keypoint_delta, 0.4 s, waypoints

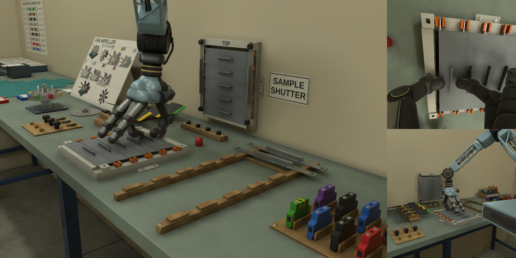R -136 340 1049, -11 99 -8, -77 -14 -62, 21, tips 0 -26 157, 30 122 159, 0 19 160, -30 122 159. Camera 1225, 0 29 96, 100 0 0

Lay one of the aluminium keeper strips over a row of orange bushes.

R533461490497499497504500503t500505501i500502498m500501500r500502498
